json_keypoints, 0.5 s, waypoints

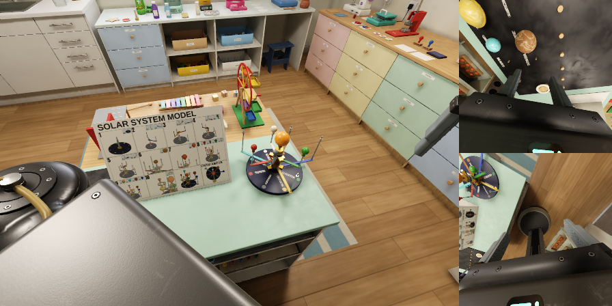R 441 -120 471, 0 0 -100, 0 -100 0, 110. L -65 682 115, 10 -24 -97, 92 38 0, 57. Base. Head 36 48. Camera 113 47 682, 54 39 -74, 59 -81 0
{"right": {"points": [440.7, -120.1, 591.4, 440.8, -55.1, 471.5, 440.7, -185.1, 471.4]}, "left": {"points": [-76.8, 711.1, 230.6, -29.1, 696.9, 114.8, -100.3, 667.4, 114.7]}, "base": [0.0, 0.0, 0.000], "head": [0.629, 0.839]}

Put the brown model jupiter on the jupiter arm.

{"right": {"points": [441.2, -120.2, 591.2, 441.2, -55.2, 471.2, 441.2, -185.2, 471.2]}, "left": {"points": [-122.6, 731.4, 210.9, -75.1, 718.5, 94.8, -145.8, 687.8, 94.9]}, "base": [0.1, 0.3, 0.000]}
